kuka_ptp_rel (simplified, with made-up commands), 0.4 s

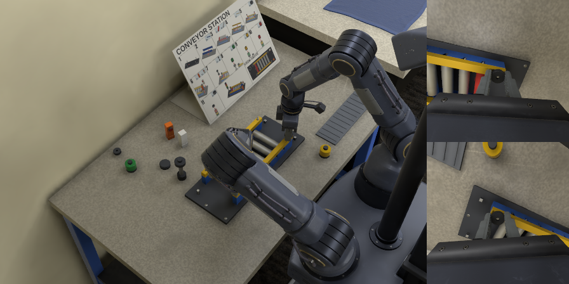R joints -49 47 -52 116 27 36 133, 403 -155 85, 0 0 -100, -51 86 0, 24. L joints 4 39 23 115 -50 46 -114, 399 115 84, 0 0 -100, -16 99 0, 25. Torso joints 529. Base. Camera -188 850 1447, 43 -47 -77, -76 -65 -3

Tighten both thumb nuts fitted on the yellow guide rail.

R: PTP_REL {A1 -0.07, A2 0.04, A3 -0.05, A4 0.00, A5 0.05, A6 -0.03, A7 0.18}
R: GRIP(34.3)
L: PTP_REL {A1 -0.26, A2 0.20, A3 -0.10, A4 -0.34, A5 0.14, A6 0.52, A7 -0.02}
L: GRIP(39.6)
